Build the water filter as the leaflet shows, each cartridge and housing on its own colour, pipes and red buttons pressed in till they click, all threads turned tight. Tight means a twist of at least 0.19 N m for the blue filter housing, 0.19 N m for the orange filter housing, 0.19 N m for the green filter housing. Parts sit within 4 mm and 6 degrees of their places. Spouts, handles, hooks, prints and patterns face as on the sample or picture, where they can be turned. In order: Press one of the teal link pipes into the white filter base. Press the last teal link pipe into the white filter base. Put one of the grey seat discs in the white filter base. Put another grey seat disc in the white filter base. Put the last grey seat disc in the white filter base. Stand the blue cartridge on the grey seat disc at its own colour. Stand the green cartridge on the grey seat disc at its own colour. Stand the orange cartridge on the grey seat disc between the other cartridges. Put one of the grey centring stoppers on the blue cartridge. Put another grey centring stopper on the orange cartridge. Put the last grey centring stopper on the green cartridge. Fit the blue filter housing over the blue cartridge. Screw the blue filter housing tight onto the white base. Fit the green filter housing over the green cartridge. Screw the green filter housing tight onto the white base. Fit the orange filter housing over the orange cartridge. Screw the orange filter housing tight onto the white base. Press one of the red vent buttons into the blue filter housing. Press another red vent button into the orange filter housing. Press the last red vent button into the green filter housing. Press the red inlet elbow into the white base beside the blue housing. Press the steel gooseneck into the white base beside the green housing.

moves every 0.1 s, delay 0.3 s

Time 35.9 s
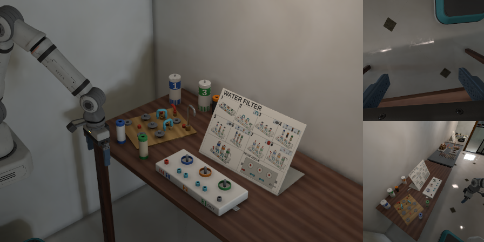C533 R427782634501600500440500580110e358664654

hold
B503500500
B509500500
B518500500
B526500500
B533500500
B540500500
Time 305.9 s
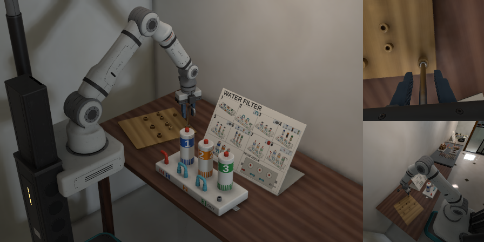C533 R509823767500600500590500543033e465692727

R500500500
hold
hold
hold
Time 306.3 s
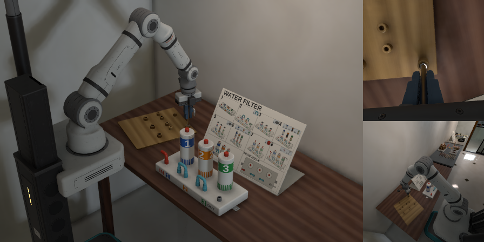C533 R509824767500600500590500543009e466693727

R500490500
R500479499
R499466497
R498458493
R496458481500499500500
R495463469
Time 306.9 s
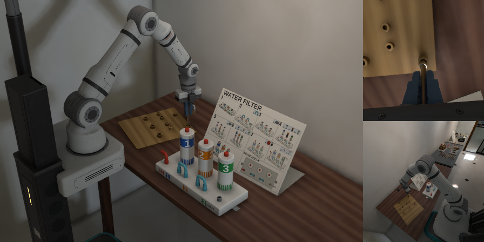C533 R509818767500600500590500543009e464691726

R494468460500498500500
R494471456499497501500
R495473455499497501500
R497473454
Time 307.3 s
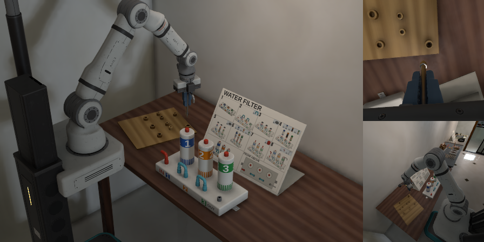C533 R507801757501600501590499544009e457679716

R498473454500498500500
R498473454500497500500
R500473455499497500500
R502473455499497500500
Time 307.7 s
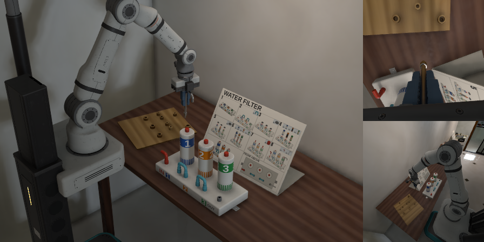C533 R505789737500600501588499548009e449668701

R504473455499497500500
R505474454499497500500
R507480453499497500500
R510488451500497501500
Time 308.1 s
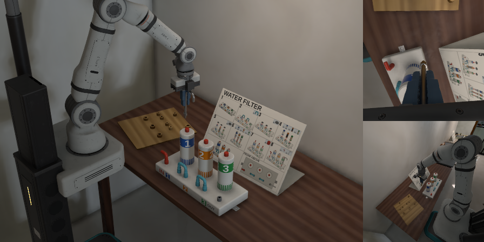C533 R505777717501600501586499552009e439662689

R512496449500497501500
R514501449499497500500
R515503449499497500500
R517504450499497500500
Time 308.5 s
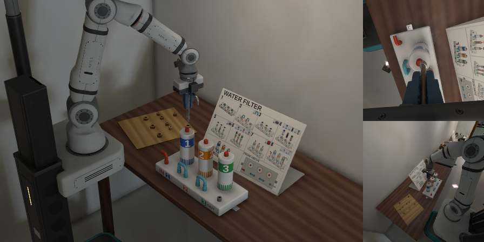C533 R508770696500600501583499556009e433659680

R520506451499497500500
R521508452499497500500
R521517455500497500500
R521526459
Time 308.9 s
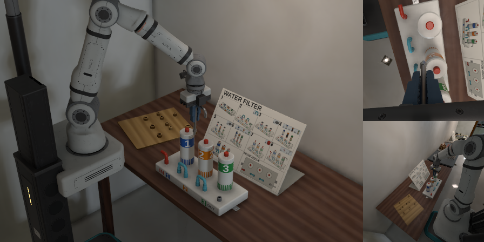C533 R515771674500600501581500559009e437660675

R520534464499498499500
R519538468499497499500
R519539469
R520539470500498500500
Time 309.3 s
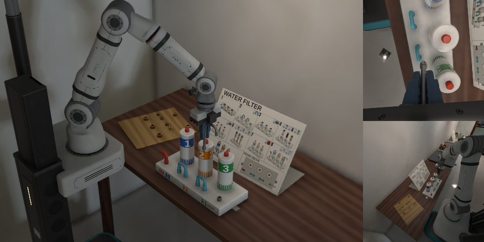C533 R524780655500600501578500562009e448665668

R520538471
R518536474500498499500
R514529480
R509520486
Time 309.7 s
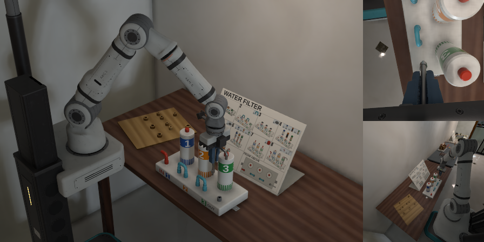C533 R532797642499600501576500565009e464674660

R505510493499500500500
hold
hold
hold
